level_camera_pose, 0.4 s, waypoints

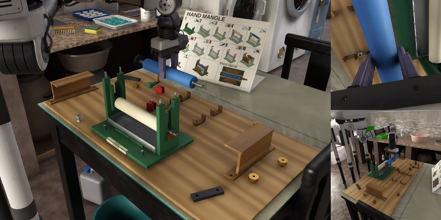R 9 412 980, 0 100 1, -73 0 -69, 39. Base. Camera 609, 0 49 87, 100 0 0
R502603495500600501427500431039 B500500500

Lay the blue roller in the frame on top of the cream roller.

R481592474499600500427499431030
